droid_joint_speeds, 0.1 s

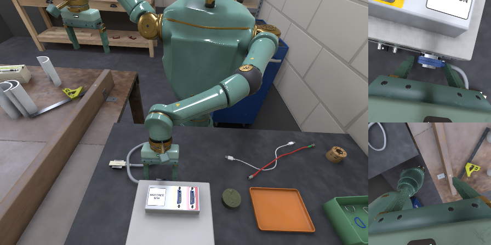R joints 26 132 -5 123 164 -101 52, 298 -394 308, 0 0 -100, 0 -100 0, 110. L joints 94 -10 -107 51 98 -82 102, 614 -49 47, 41 9 -91, 19 -98 -1, 76. Torso joints 342. Base. Camera 867 52 595, -69 -10 -72, -20 98 5

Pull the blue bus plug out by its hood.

[0.00, 0.00, 0.00, 0.00, 0.00, 0.00, 0.00, 0.00, 0.01, 0.03, 0.00, 0.05, 0.00, 0.01, 0.01, 0.67, 0.000, 0.000, 0.000, 0.00]
